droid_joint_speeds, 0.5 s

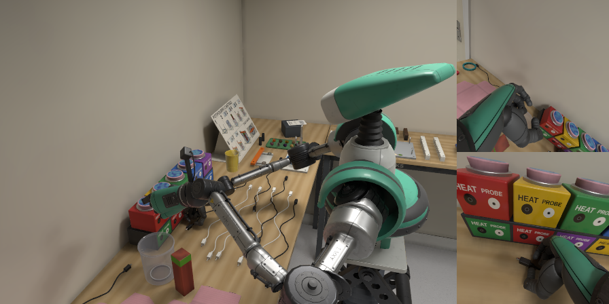R joints 55 26 -71 70 32 -40 78, 632 -65 8, 12 43 -89, 97 -24 1, 10, tips 18 30 106, 18 65 108, 7 44 74, -10 40 66, -21 39 59. L joints 54 78 -41 121 58 -49 116, 546 241 357, 50 -73 -46, -76 -63 17, 15, tips 18 -26 107, 17 -68 107, 6 -43 74, -10 -40 67, -21 -39 60. Torso joints 346. Base. Camera 53 972 895, 33 -84 -43, -94 -35 -4

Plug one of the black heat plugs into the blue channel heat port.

[-0.03, -0.04, 0.00, -0.08, -0.02, 0.06, -0.01, 0.90, 0.000, 0.000, 0.000, 0.000, 0.000, 0.000, 0.000, 0.000, 0.000, 0.000, 0.000, 0.000, 0.000, 0.000, 0.000, 0.00, 0.00, 0.00, 0.00, 0.00, 0.00, 0.00, 0.84, 0.000, 0.000, 0.000, 0.000, 0.000, 0.000, 0.000, 0.000, 0.000, 0.000, 0.000, 0.000, 0.000, 0.000, 0.000, 0.000, 0.000, 0.000, 0.000]
